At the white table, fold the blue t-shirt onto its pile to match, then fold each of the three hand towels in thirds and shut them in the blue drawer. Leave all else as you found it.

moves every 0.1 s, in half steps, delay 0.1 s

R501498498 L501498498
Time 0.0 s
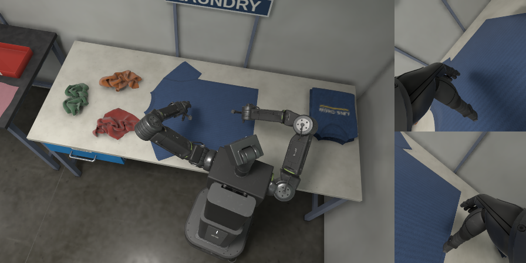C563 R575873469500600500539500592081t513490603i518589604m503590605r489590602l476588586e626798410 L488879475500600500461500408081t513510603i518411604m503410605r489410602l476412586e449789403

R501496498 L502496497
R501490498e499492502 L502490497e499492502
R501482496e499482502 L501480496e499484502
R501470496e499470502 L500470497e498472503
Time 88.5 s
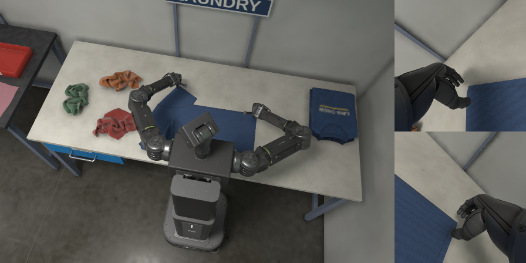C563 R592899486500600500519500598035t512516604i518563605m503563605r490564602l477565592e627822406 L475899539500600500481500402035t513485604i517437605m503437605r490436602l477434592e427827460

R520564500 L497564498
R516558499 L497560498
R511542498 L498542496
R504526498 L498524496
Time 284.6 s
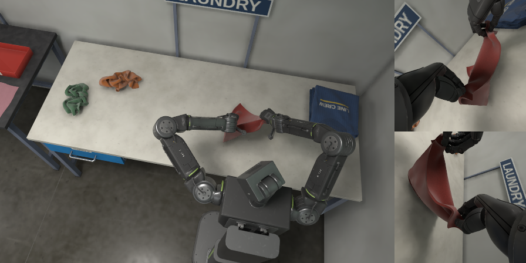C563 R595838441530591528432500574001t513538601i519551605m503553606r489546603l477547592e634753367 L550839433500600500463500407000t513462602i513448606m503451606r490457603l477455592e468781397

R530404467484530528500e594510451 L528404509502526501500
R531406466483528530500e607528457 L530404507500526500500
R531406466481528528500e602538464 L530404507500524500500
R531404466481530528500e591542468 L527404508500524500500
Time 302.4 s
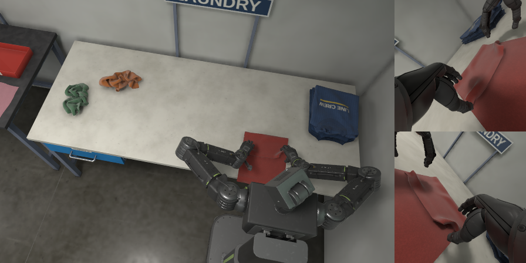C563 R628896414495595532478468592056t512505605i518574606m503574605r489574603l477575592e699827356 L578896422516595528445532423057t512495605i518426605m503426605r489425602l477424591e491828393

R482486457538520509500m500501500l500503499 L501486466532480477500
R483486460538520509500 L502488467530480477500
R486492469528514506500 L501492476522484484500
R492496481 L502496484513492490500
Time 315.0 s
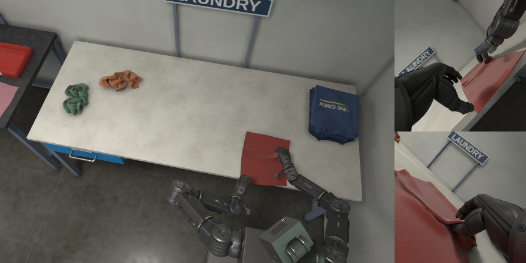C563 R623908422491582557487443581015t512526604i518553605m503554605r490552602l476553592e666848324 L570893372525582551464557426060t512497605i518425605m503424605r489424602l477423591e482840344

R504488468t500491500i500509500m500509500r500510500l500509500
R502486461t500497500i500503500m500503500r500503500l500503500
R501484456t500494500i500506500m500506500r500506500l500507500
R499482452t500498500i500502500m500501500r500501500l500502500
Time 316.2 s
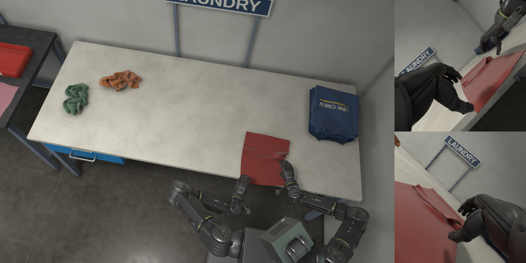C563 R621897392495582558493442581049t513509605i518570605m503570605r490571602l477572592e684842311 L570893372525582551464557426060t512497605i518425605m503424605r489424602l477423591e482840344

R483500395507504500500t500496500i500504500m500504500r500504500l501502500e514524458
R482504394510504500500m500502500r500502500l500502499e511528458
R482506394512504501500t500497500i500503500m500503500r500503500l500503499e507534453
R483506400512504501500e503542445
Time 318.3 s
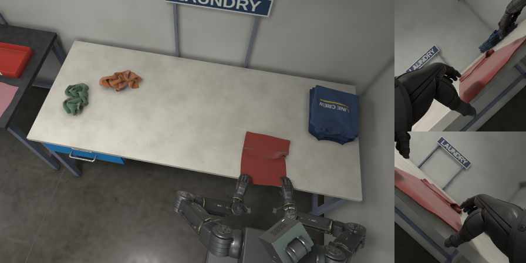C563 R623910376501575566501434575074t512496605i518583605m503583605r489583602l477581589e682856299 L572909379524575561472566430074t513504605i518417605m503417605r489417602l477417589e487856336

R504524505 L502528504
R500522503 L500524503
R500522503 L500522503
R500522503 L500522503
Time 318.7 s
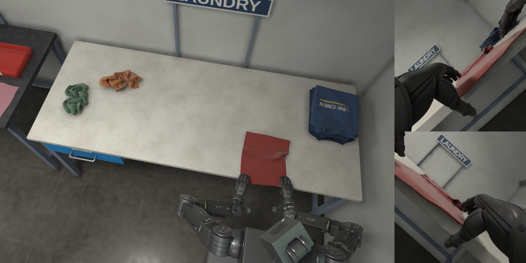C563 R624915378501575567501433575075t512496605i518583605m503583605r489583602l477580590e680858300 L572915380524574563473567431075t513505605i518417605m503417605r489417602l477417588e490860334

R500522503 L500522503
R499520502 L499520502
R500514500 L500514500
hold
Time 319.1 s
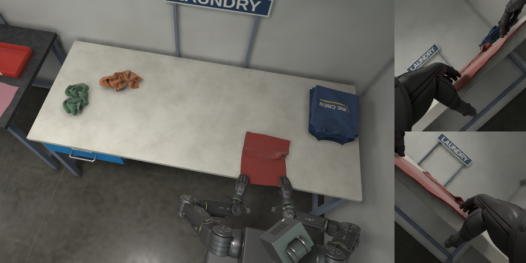C563 R624919379501575567501433575075t512496605i518583605m503583605r489583602l477580589e678859300 L572918381524574563473567431075t513505605i518417605m503417605r489417602l477417588e491862333

hold
hold
R498504496510500500500t500501500r500498500l499502499 L501504498508500496500t500499500i500501500r500501500
R496506492518500499500i500497500m500498500r500499500 L501506498515500494500t500494501i500504501m500502500r500505500l500505502
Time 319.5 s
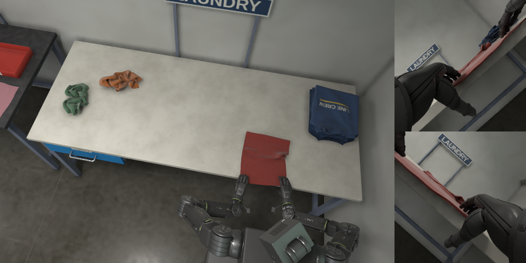C563 R624919379501574567501433574076t512496605i518584605m503584605r489583602l477580589e677860300 L572919381524574563473567431076t513505605i518416605m503416605r489417602l477417588e492862333

R494508488526500499500t500506501i500496501r500495500l499498501 L501508498523500490500t500499500i500502500r500501500l499500500
R492508484527500500500t500501500i500497500m500497500r500499500l499502499 L500506500526500489500t500494501i500505501r500504500l500503502e516530475
R490508483530500500500t500505501i500496501r500495500l500499501 L498508499527500490500t500501499i500502500m500503500r501500500l500499500e517534468
R490508483530500500500t500511501i500492501m500496501e470536480 L498508499527500490500t500495501i500504501r500504500l501504502e519538462
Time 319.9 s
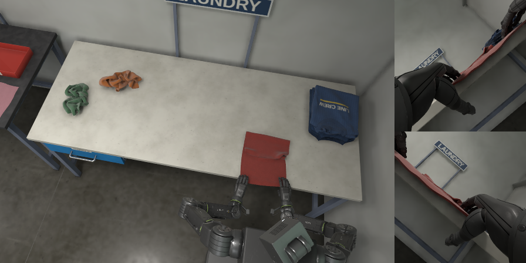C563 R624920378502566575501425566071t513499605i518583605m503583605r489581602l477579590e675863299 L573920381527566570476575438071t513501605i518418605m503417605r489419602l476418589e494865331

R490508483530500500500t500501500i500497500m500498500r500498500l500501500e466540472 L498508499528500489500t500502499i500502500r500499500l500499500e522536461
R490508483528500499500t500506500i500494501m500497500r500497500l500499500e464540468 L500508500528500489500t500495500i500504500m500503500r500504500l500503501e526536462
R490510483528500499500t500495499i500499500m500499500r500499500l500501500e460540470 L500508500528500489500t500502499i500501500r501500500l500499500e530534463
R490510483530500500500t500505500i500495501m500497500r500496500l500498501e458538473 L500508500528500489500t500496500i500504500m500503500r500504500l500502501e534532465
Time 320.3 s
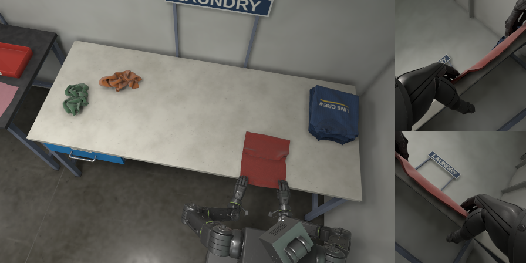C563 R622921376501553585501415553063t513504606i518580605m503581605r489579602l477578590e670868296 L573921382530553579481585450067t513499605i518419605m503419605r489420602l477421590e497870325

R490510483530500500500t500495499i500499500m500499500r500501500l499503499e452536477 L498508499528500489500t500502499i500502500r499500500l500497499e538532469
R492508484528500499500t500502500i500497500m500498500r500496500l500499500e453532480 L498508499526500489500t500502500r499500500e540528470
R495506486521500498500t500495499i500499500r500501500l500503499e464524485 L500506497518500493500
R496504492 Li500502500r501500500
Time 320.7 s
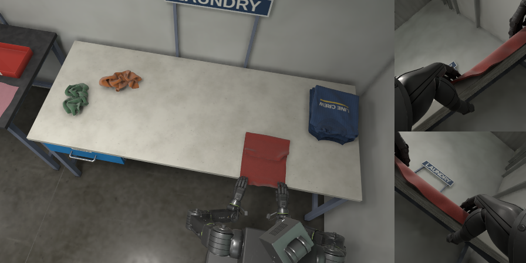C563 R621922374502539592501408539064t512504605i518580605m503580605r489579602l477578591e663874292 L573921382533538586486592464066t513499604i518420605m503420605r489421602l477421590e502875320

Ri500498500 Lm501503501
Li500502501
hold
Rm501498500 Li500503501m500503500r500501500
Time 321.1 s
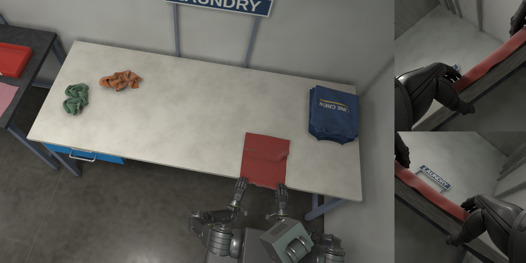C563 R621922373502534594500406534067t512501604i518580605m503580605r489580602l477580590e660876291 L573922382534534588487594468067t513500605i518421605m504420605r490420602l477420590e504877319

Ri500497500
Rm500497500
Lm500504500
Rm500497501 Li499503500
hold
R502500501504500501500t500501500i500495501m500495501r500498500l500499500 L500500503504500498500t500499500i500501500m500501500r500503500l500502501
R503496510513500500500e478510503 L502496511514500495500t500489501i500505501m500503500r500505500l500504502e526510495
R504494515523500500500t500502500m500495500r500497500l500498501e459516502 L502494517522500491500t500497500i500503500m500504500r500503500l500502501e544516491
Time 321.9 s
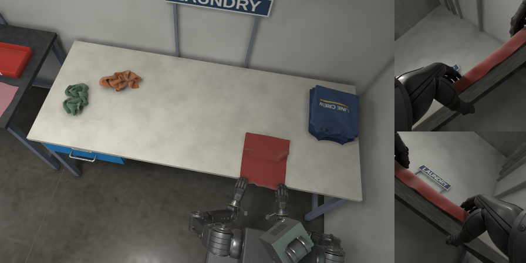C563 R621922373502533594501406533065t512501604i518579605m503579606r489579602l477579590e660876291 L573922382534533588488594469066t513499605i517421605m503421605r490422602l477421590e505877319

R504494518528500499500t500508500i500495500m500499499r500494500l500495502e440524497 L503494520527498490500t500493500i500504500m500502500r500504500l500503501e558520483
R504494515526500499500t500502500i500499500m500499499r500498500l500496502e437526491 L504494515524500491500t500503499i500499499m500501500r500502500e556520479
R502494507t500503500i500499500m500499500r500496500l500496501e455520487 L501494508t500502500i500499500r500502500e537514480
R502494501t500511500i500495500m500495500r500495500l500495500e478512486 L499492502t500494500i500504500m500504500r500504500l500504500e515510484
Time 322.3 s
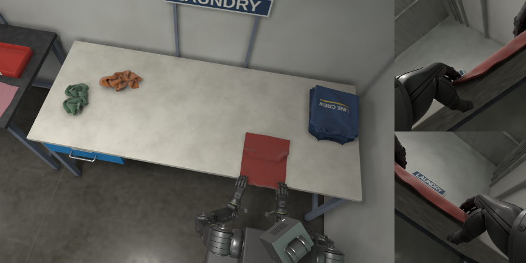C563 R621920377501519598500402519057t513505604i518575606m503576605r489574602l477575592e653879291 L574920386535519592493598482058t513494605i517424605m503424605r490426602l477425592e512879317

R501492498t500503500i500496500r500497500l500498500e492506487 L500492497t500499500i500502500m500502500r500502500l500502500e502506487
R500492497t500502500i500496500m500495500r500497500l500499499e500504487 L500490497t500497500i500504500m500505500r500504500l500503500e496504489
R499492494t500503500m500499500r500496500l499499499e501504486 L499492494t500498500i500504500m500505500e492504487
R499490492t501511499i500495500m500498500l499499498e505504484 L498490493i500505500m500505500r500505500l500504500e491504486
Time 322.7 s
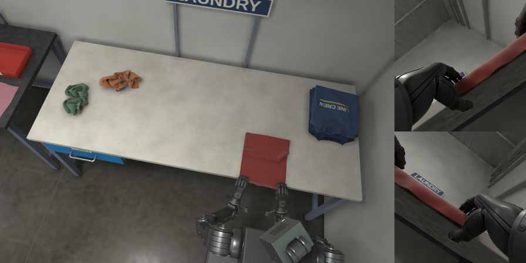C563 R622919376502518598500402518048t512510605i518570606m503571605r489570602l478568593e650880288 L574919385535518592493598484052t513492605i517427605m503428605r490430602l477429592e514881314

R498488489t500502500i500496500m500496500r500497500l499504498e504504481 L496488489t500497500i500505500m500505500e488504483
R498488486t500501500i500495500m500495500r500496500l500499498e507504478 L498488486t500497500i500505500m500505500r500505500l500504500e486504482
R498486486m500495500e507504478 L498486486t500497500i500505500m500505500l500503500e486504482
R498486489t500503500i500495500m500495500r500495500l500496500e507502480 L497486488t500496500i500505500m500505500r500505500l500504500
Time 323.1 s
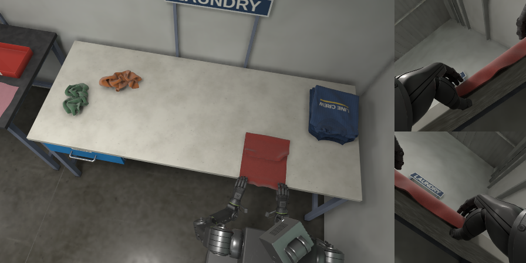C563 R621918375502518598500402518038t513515604i518565606m503566605r489565602l477568592e651881285 L573918384535518592493598484042t513488605i517434605m504434606r490435602l477433592e511881312

R499486492m500495500l500496500e506500485 L497486490t500496500i500505500m500504500l500504500
R500486493t500507499i500496499m500499500r500495500l500494500e507500490 L498486493t500496500i500505500m500505500r500505500l500504500
R499488492t500501500i500498500m500499500r500499500l500499500 L499488494t500495500i500504500l500504500
R500488493t500503500i500495500m500495500r500496500l500496500 L499488494t500494500i500505500m500505500r500504500l500505500
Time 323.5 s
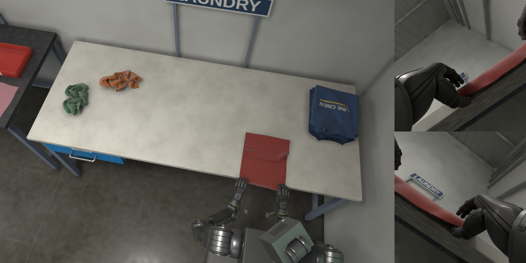C563 R621916374502518598500402518028t513520604i518560605m503562605r489560602l477562592e652881282 L573916383535518592493598484031t513484605i517440605m504440606r490440602l477438592e509881310

R499490494t500503500m500495500l500496500 L499490494t500494500
R499490494i500495500m500495500r500495500 L498490493t500492498i500505499m500503499r500507500l500507500
R499490494t500503500m500495500r500496500l500496500 L498490493t500498500i500502500m500502500r500501500l500501500
R499490494t500503500i500495500m500495500r500495500l500495500 Lt500496500i500504500m500505500r500504500l500504500
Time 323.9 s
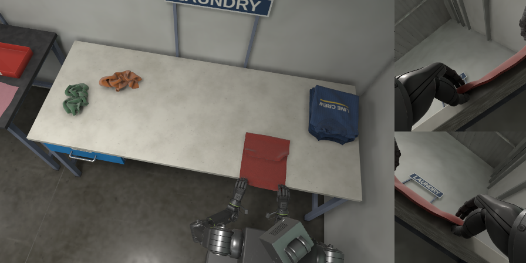C563 R621914373502518598500402518021t513523604i518555605m504557605r489556602l477558592e654881281 L573914382535518592493598484018t513476604i517446605m504444605r490446602l477445592e507881309

R499490494t500503500m500495500l500495500 L499490494
R499492494t500503500i500494500m500495500r500495500l500495500 L499492494t500495500i500505500m500505500r500505500l500505500
R499494494t500503500i500494500m500495500r500495500l500495500 L499492494t500495500i500505500m500505500r500505500l500505500
R499494494t500504500i500494500m500495500r500495500l500495500 L498494496t500495500i500505500m500505500r500505500l500505500
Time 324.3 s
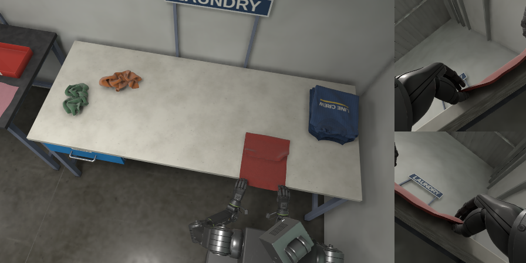C563 R621913372502518598500402518011t513526604i518549606m504550605r489550602l477552592e655881280 L573913381535518592493598484010t513472605i517450605m504450605r490450602l477448592e506881308

Rt499504500i500494500m500495500r500495500l500495500 Lt500495500i500505500m500505500r500505500l500505500
Rt499504500i500494499m500495500r500495500l500495500 L498496499t500495500i500505500m500505500r500505500l500505500
Rt500504500i500494498m500495500r500495500l500494500 Lt500494500i500506500m500506500r500505500l500506500
R500498500t500505500i500495498m500494500r500495500l500494500 Lt500493499i500507498m500506499r500505500l500506500
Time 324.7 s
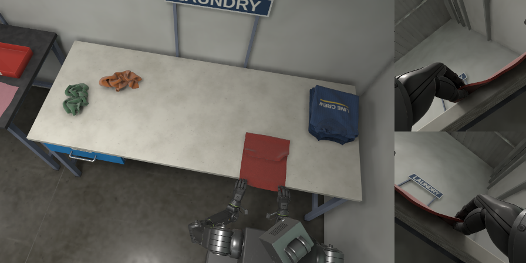C563 R621913372502518598500402518002t512529605i518543606m504544606r489544602l477545592e655880279 L572912381535518592493598484001t513469605i517454606m504455606r490456602l477455592e505881308

Rt500506500m500494500r500495500 Lt500491499i500508498m500506499r500505500
Ri499497499m500497499 Lt501482494i499510496m500506497
Rt502516494i498493497m500494496 Lt503470488i498515494m501509495
Rt503528488i498486494m501491495 Lt505461481i497521490m501512493
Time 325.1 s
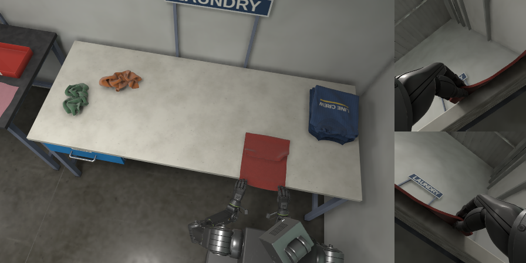C563 R621912372502518598500402518000t512530606i518542605m503542607r489538602l477540592e655880279 L572912381535518592493598484000t512469606i518456606m503457607r490461602l477460592e505881308

Rt505533483i498482492m502488494
hold
Rt505533483 Lt504463482m499513493
hold
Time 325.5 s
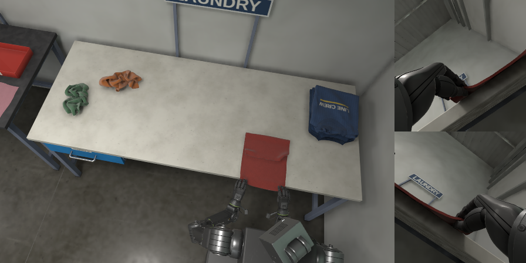C563 R621912372502518598500402518000t512531605i518540605m502540606r489538602l477540592e655880279 L572912381535518592493598484000t513467606i519457606m506457607r490461602l477460592e505881308

hold
hold
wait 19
R496492479497500500500 L496492479496500502500
R491484458492500501500 L491484458490500503500
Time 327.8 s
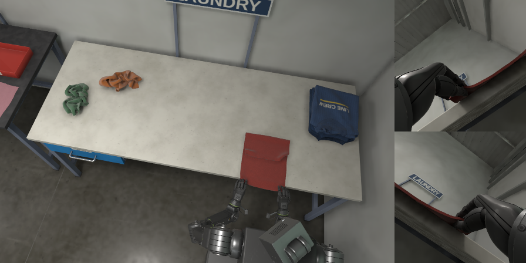C563 R621912372502518598500402518000t512531605i518541605m502540606r489538602l477540592e655880279 L572912381535518592493598484000t513467606i519456606m502458607r490461602l477460592e505881308

R489476442487500500500 L489476442488500503500
R486472435486500499500 L486472435486500505500
R486472432482498501500 L486472432484500505500
R484472431477498500500 L486472432481500508500
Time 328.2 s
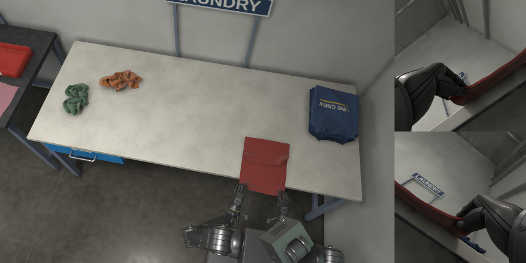C563 R619909363502525597500403525000t512531605i518541605m502540606r489538602l477540592e660879272 L571909373535525590491597477000t513467606i519456606m502458607r490461602l477460592e498879303

R485470429474500501500 L485470429478500509500
R485468426474500501500 L485470426477500510500
R485468426474500501500 L485468426476500509500
R486466432474500501500 L486468432476500509500
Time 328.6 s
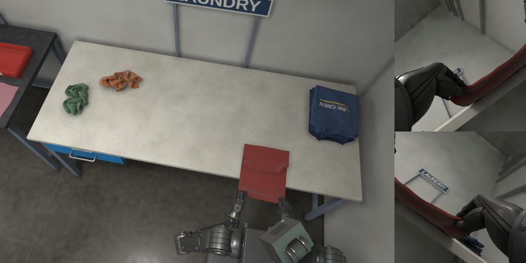C563 R617905352502539592501408539000t512531605i518541605m502540606r489538602l477540592e666876261 L568905361533538587486592465000t513467606i519456606m502458607r490462602l477460592e488876295

R494456465473500500500 L494456465474500511500
R500444503473500500500 L500442503474500511500
R506432535472500501500 L508432533472500511500
R509430549470500503500 L510428547472500511500
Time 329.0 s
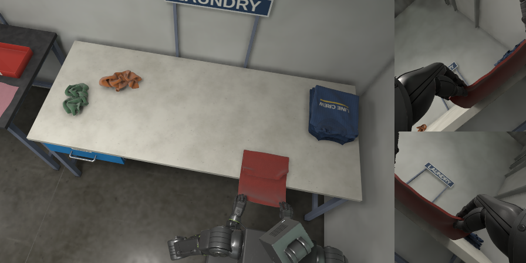C563 R616899347502552585501415552000t512532605i518541605m502540606r489538602l477540592e670872253 L567898356530552580481585451000t513467606i519456606m502458607r490462602l477460592e482872289

R509436554470498503500 L512436554473502510500
R511448556472498501500 L513446557473502510500
R511456558472498501500 L514456558473502510500
R510462560472498501500 L515462561474500511500
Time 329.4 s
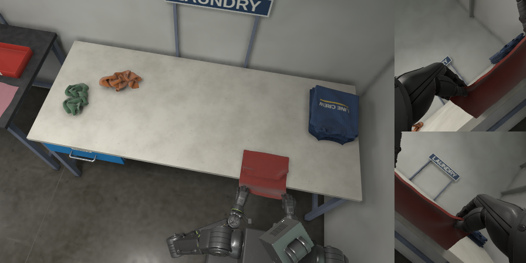C563 R618890356501566575502425566000t512532605i518541605m502540606r489538602l477540592e672871255 L569889365527566571477575438000t513467606i519456606m502458606r490462602l477460592e481872292

R511464563470498500500 L515464561474500511500
R510466557473498500500 L514466558474500511500
R507474540480500500500 L509474542
L504486521489502504500
